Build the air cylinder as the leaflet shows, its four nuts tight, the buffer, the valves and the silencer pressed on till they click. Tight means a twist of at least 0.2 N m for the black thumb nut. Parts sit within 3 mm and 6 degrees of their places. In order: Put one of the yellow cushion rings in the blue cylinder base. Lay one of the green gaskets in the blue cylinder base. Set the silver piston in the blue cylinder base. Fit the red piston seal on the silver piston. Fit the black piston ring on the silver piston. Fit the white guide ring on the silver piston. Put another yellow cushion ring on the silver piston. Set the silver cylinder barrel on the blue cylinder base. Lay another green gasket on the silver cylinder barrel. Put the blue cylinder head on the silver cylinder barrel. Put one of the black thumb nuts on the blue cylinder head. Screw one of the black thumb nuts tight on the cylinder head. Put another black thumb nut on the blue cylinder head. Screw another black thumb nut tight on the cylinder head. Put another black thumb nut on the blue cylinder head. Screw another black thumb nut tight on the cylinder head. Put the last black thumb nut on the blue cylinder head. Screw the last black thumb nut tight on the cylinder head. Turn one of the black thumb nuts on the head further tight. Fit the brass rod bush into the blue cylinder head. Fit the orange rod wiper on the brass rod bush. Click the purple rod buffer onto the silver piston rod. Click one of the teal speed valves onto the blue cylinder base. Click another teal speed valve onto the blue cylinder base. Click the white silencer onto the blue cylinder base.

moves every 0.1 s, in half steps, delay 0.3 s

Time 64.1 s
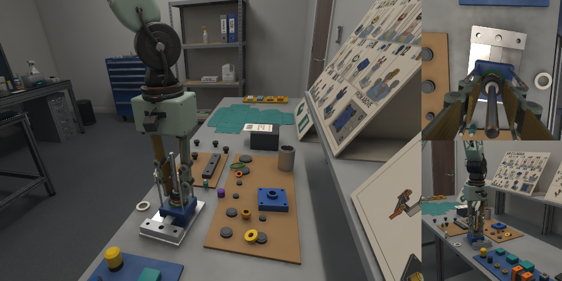C524 R472588376500600500407500537038e417401358

hold
R500482500
R500460500
R500428500
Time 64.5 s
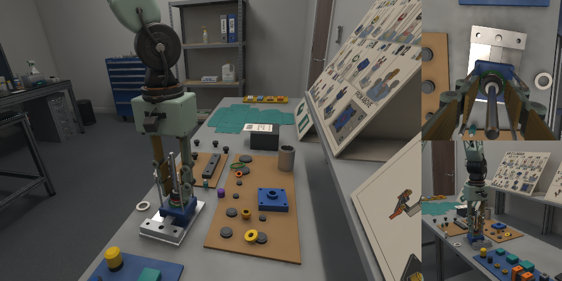C524 R472589376500600500407500537046e417401358

R500406500
R500392500
R500390500
R500400500
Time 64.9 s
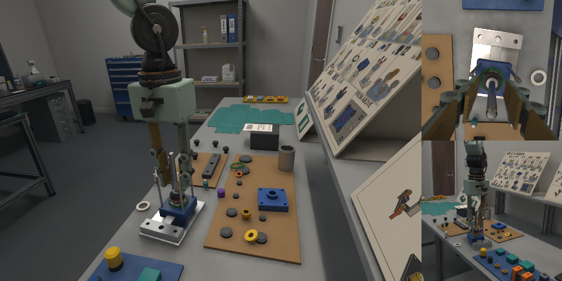C524 R472579376501600500407501537046e412396356

R496412502
R483442506
R466470511499502503507
R441494520
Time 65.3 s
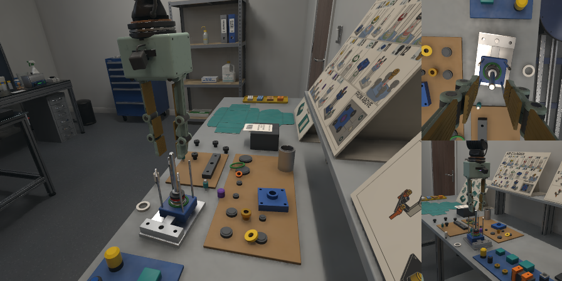C524 R471556376501600500407501537046e396386351

R423510524501502502500
R427524522501502502500
R442538517501504502500
R458564514
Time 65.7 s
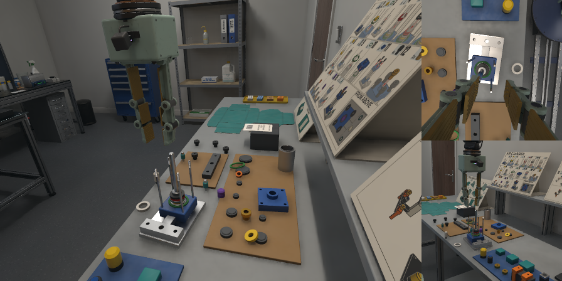C524 R465551378501600500407501538046e387381350

R463588510501502502500
R468602508501504502500
R471602509
R475594509
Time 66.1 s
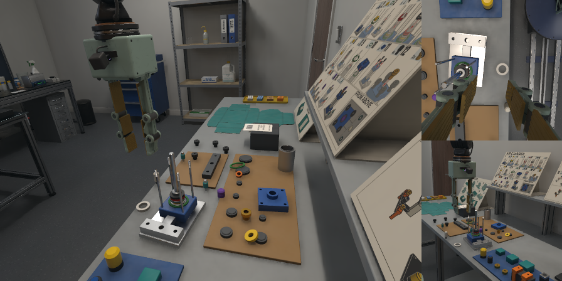C524 R451561382501600499408501540053e385381353

R483586506503502501500
R489562500
R496538500502502499500
R498516501
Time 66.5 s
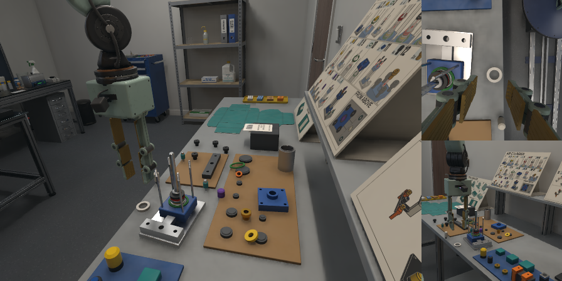C524 R445582384500600499409500541053e398390362

hold
hold
hold
R499518498
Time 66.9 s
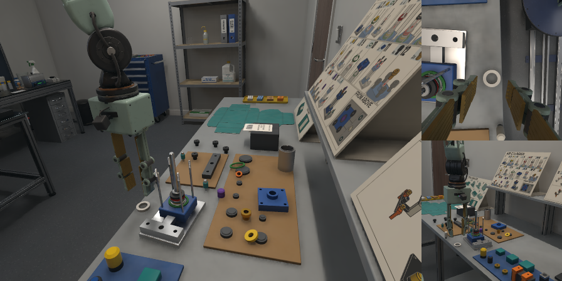C524 R445590384500600500410500543053e405395365

R499536498
R502556499
R500562500
R500554500
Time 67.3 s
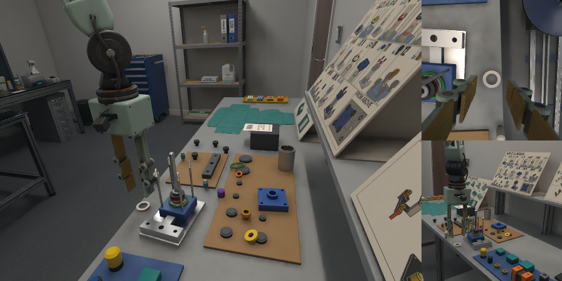C524 R444590384500600500410500543053e406395366

R500536500
hold
R500504500
hold
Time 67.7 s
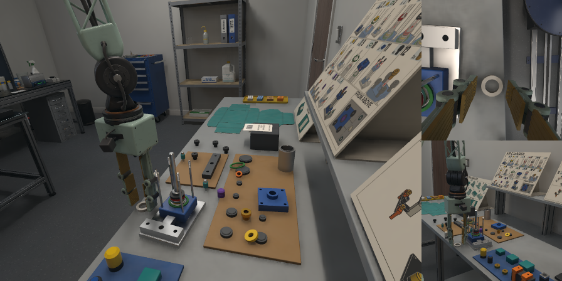C524 R444603384500600500410500543053e416404370

R500500500500500500475
hold
hold
hold
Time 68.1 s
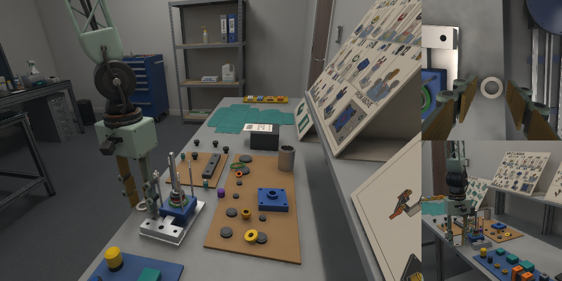C524 R444604384500600500410500543053e418405371

R500498500
R500486500
R500472500
R500468500
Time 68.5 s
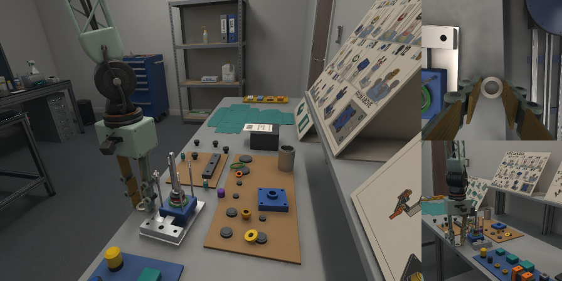C524 R444604384500600500410500543037e418405371

R500474500
R500486500
hold
hold
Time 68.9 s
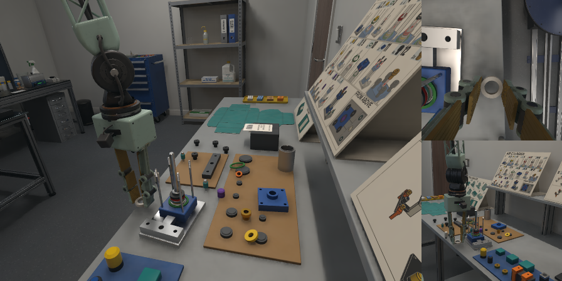C524 R444599384501600500410500543037e414402369

R500500500
R500496500
R500480500
R502458499500498500500
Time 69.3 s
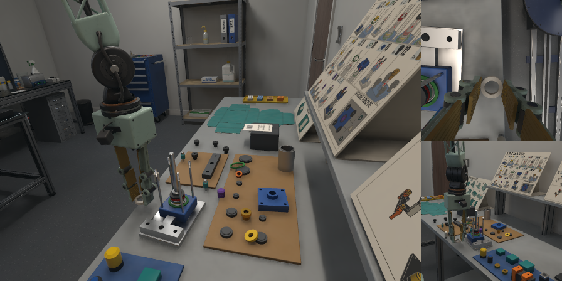C524 R444598384500600500410500543037e412400368

R509426496
R519402494498498501500
R523388492499496503500
R525388493
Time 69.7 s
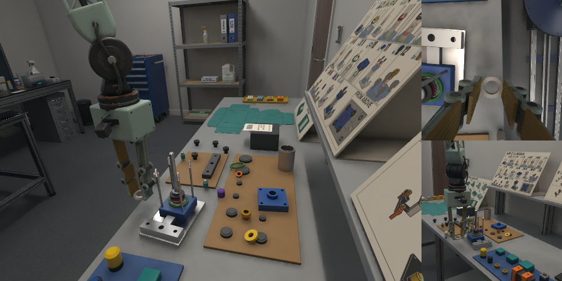C524 R445592384501600500409500542037e409397367

R527388492
R532392492498498501500
R544412487498496501500
R558440483498496501500
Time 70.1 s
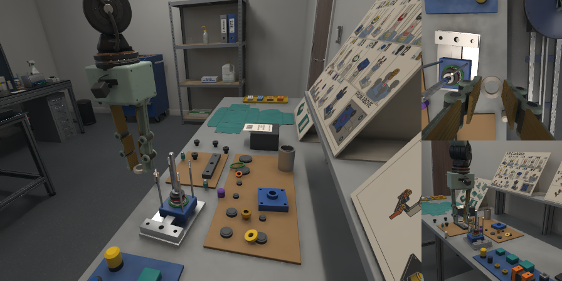C524 R450569382500600501408500540037e393386357

R576472479498496501500
R583494476
R568512480499498498500
R543516487
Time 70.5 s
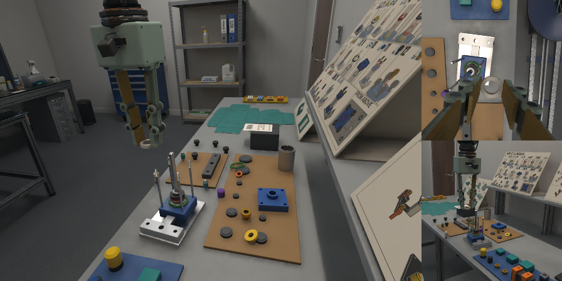C524 R459552379500600500407500538037e384380350

R518512496
hold
hold
R500500500500500500500
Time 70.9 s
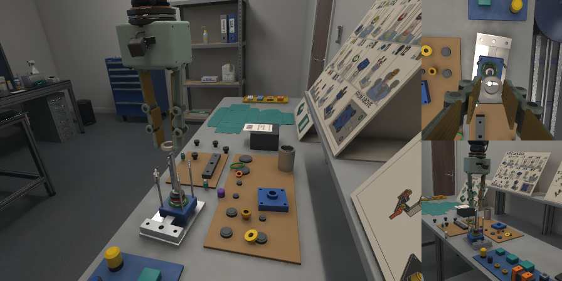C524 R471554376499600500407499537037e393384349

hold
hold
R502514499
R502532499
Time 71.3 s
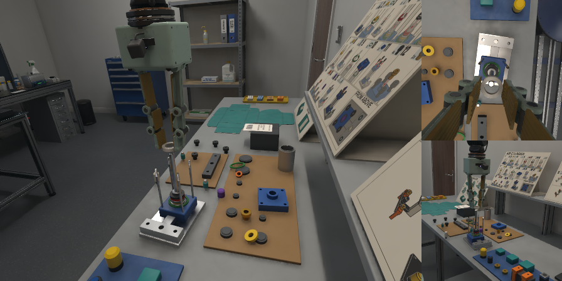C524 R471554376500600500407500537037e393384350

R502556499
R499568498
R500574500
R498576501
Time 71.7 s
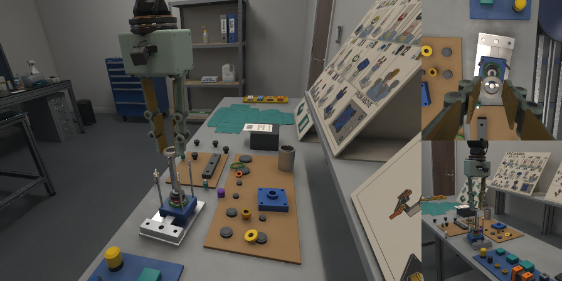C524 R472558376500600500407500537037e396386350

R500574500
R500570500
R500556500
R500540500
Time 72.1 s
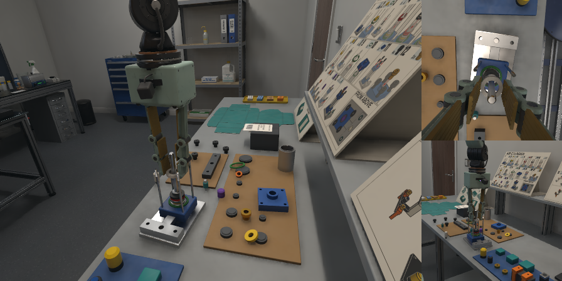C524 R471574376499600500407499537037e406392354

R500526500
R500520500
R500512500
hold
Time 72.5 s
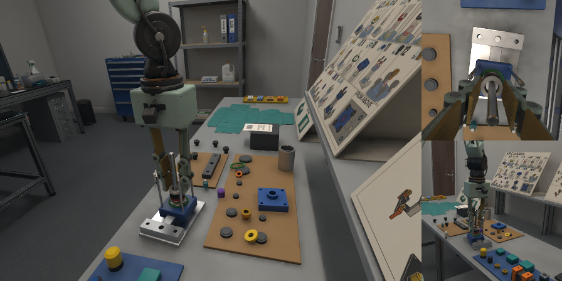C524 R472584376500600500407500537037e414398357

hold
R500504500500500500515
R500504500500500500509
hold
hold
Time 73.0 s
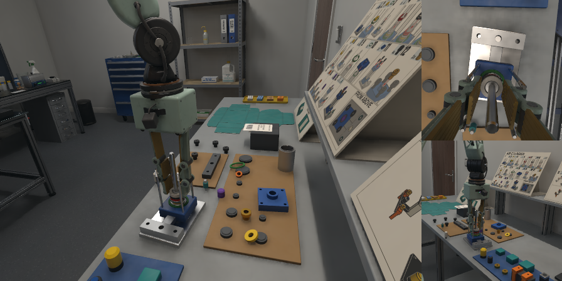C524 R472587376500600500407500537037e416400357

hold
hold
hold
R500480500
R500454500
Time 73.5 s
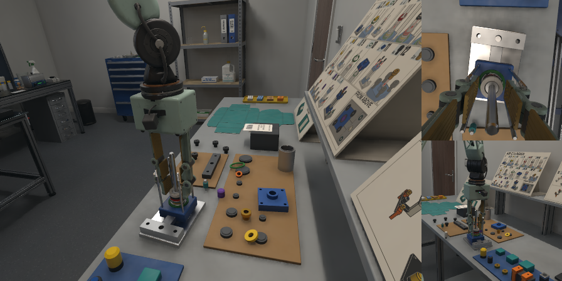C524 R472587376500600500407500537047e416400357

R499420498
R500398500
R500386500
R500388500499502503500
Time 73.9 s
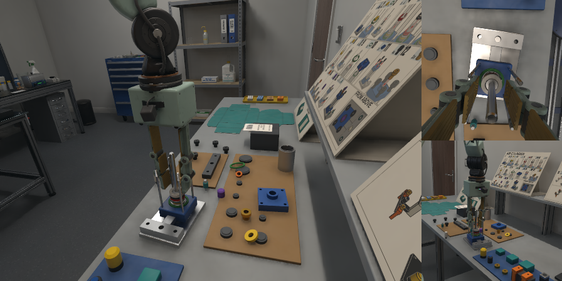C524 R471583376500600500407500537047e413397356

R505404498500510500500
R514424492501522497500
R532458479503532497500
R551488466502536495500
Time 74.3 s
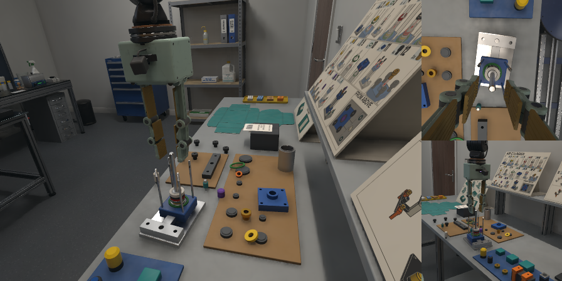C524 R472561376501600500407501537047e397387351

R564508458502538495500
R570510455501540493500
R573510452501540493500
R569516454500540491500
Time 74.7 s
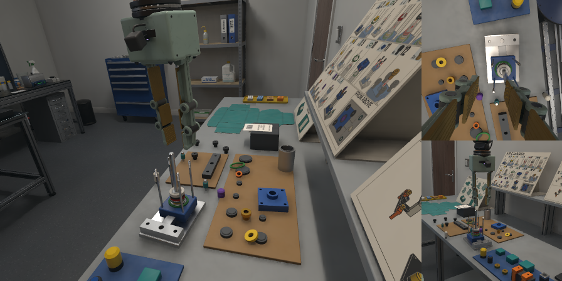C524 R479551371505600501418503557047e393384347

R561530459500538489500
R551550468500538489500
R544566471500538489500
R539574474501540488500
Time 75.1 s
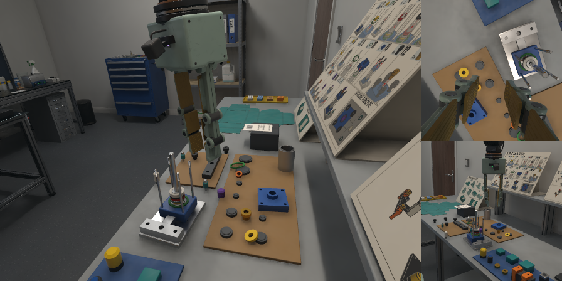C524 R494553361509600501438505578047e401388343

R535578475501540488500
R534580478500540489500
R533578481500538489500
R528574485500536489500
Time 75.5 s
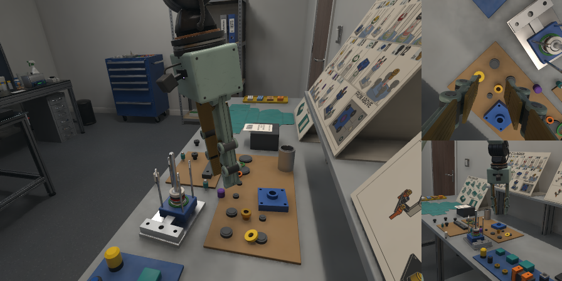C524 R503567356514599499463506593047e412394342

R520562491500528491500
R510542498501518493500
R504520498499510494500
hold
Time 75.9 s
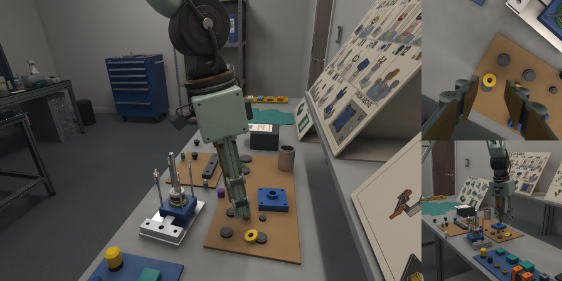C524 R509582352518598495489507599047e424403343

hold
hold
R504516498
R508536499
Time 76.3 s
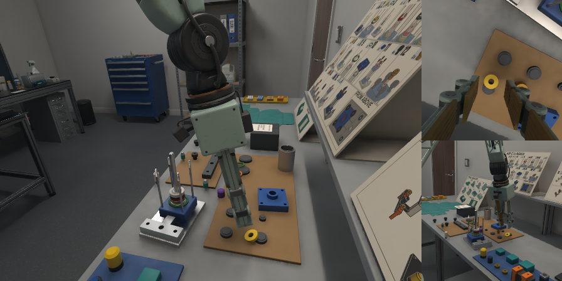C524 R510586352521598494495507600047e427406345

R512556497498500501500
R512562497498500501500
R510552498
R507536497
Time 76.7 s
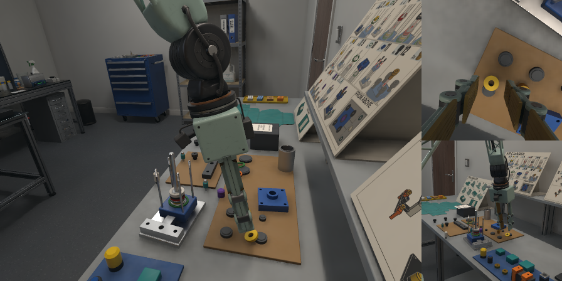C524 R511591351521598494495507600047e430408345

hold
R502504499
hold
hold
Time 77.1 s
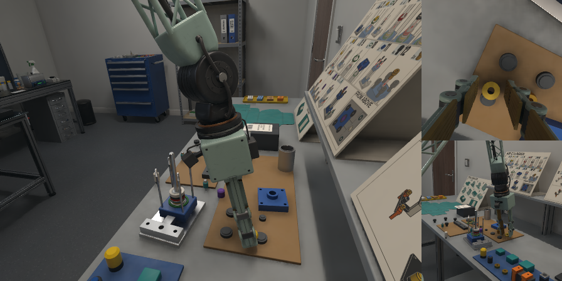C524 R513600351520598493495508600047e437416346

hold
R500500500500500500475
R500500500
hold
hold
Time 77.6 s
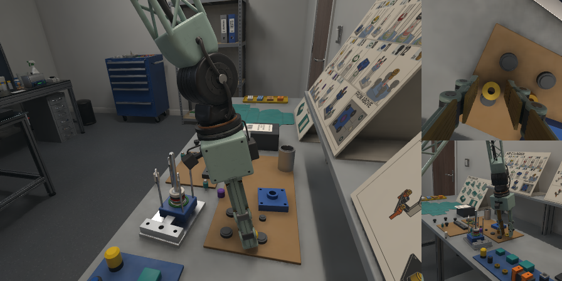C524 R513601351520598493495508600047e437416346

hold
hold
R500498500
R496486502
